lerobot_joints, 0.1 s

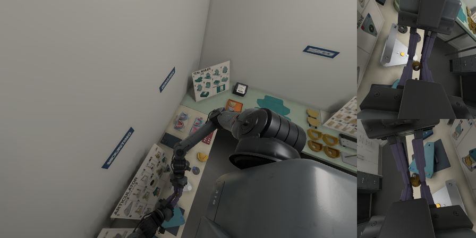R joints 14 37 -69 96 -47 -5 34, 167 -10 155, -30 71 -64, 91 0 -42, 21. L joints 5 34 -54 97 -58 -9 30, 174 16 169, -30 -71 -63, -90 0 43, 21. Torso joints 743. Base. Camera 188 -58 1018, 21 -43 -88, -90 -43 0
{"right_j1.pos": 13.8, "right_j2.pos": 37.0, "right_j3.pos": -69.4, "right_j4.pos": 95.7, "right_j5.pos": -47.2, "right_j6.pos": -4.8, "right_j7.pos": 34.0, "right_grip.pos": 22, "left_j1.pos": 4.7, "left_j2.pos": 34.5, "left_j3.pos": -53.6, "left_j4.pos": 96.8, "left_j5.pos": -57.7, "left_j6.pos": -9.2, "left_j7.pos": 30.4, "left_grip.pos": 22, "t1.pos": 742.8, "forward.pos": 0.0, "left.pos": 0.0, "turn_left.pos": 0.0}

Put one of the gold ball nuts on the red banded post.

{"right_j1.pos": 13.8, "right_j2.pos": 36.9, "right_j3.pos": -69.4, "right_j4.pos": 95.7, "right_j5.pos": -47.2, "right_j6.pos": -4.8, "right_j7.pos": 34.1, "right_grip.pos": 34, "left_j1.pos": 4.7, "left_j2.pos": 34.5, "left_j3.pos": -53.7, "left_j4.pos": 96.8, "left_j5.pos": -57.7, "left_j6.pos": -9.2, "left_j7.pos": 30.4, "left_grip.pos": 0, "t1.pos": 742.9, "forward.pos": -0.2, "left.pos": -0.2, "turn_left.pos": 0.0}
